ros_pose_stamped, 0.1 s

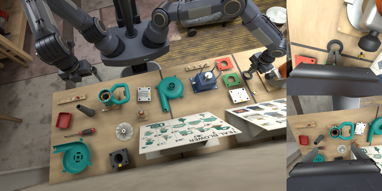R 380 -223 337, 1 -1 -100, 0 100 -1, 110. L 385 674 49, 0 0 -100, 99 17 0, 6. Base. Camera 713 30 888, -36 -3 -93, 18 98 -10
right_pose: {position: {x: 0.3803, y: -0.2234, z: 0.3366}, orientation: {x: 0.002, y: 1.000, z: -0.003, w: 0.004}}
right_gripper: {position: 0.1100}
left_pose: {position: {x: 0.3849, y: 0.6744, z: 0.0491}, orientation: {x: -0.646, y: -0.763, z: 0.000, w: 0.002}}
left_gripper: {position: 0.0060}
base: {forward: 0.0000, left: 0.0000, turn_left: 0.000}

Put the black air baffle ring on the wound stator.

left_pose: {position: {x: 0.3866, y: 0.6762, z: 0.0434}, orientation: {x: -0.644, y: -0.765, z: -0.001, w: 0.002}}
left_gripper: {position: 0.0080}
base: {forward: 0.0001, left: -0.0001, turn_left: 0.000}
